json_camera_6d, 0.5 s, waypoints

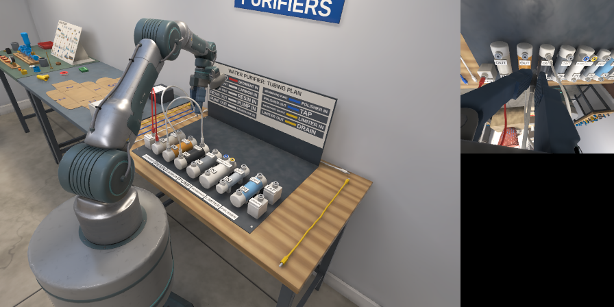R -141 -185 1183, -15 97 21, 63 26 -74, 11. Base. Camera 727, 4 -82 -57
{"arm": {"position": [-0.141, -0.185, 1.183], "rotation": [0.765, -0.020, 0.644, 0.626, 0.259, -0.735], "gripper": 0.011}, "base": [0.000, 0.000, 0.000]}

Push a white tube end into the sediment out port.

{"arm": {"position": [-0.223, -0.165, 1.243], "rotation": [0.548, 0.093, 0.832, 0.762, 0.356, -0.541], "gripper": 0.000}, "base": [0.000, 0.000, 0.000]}
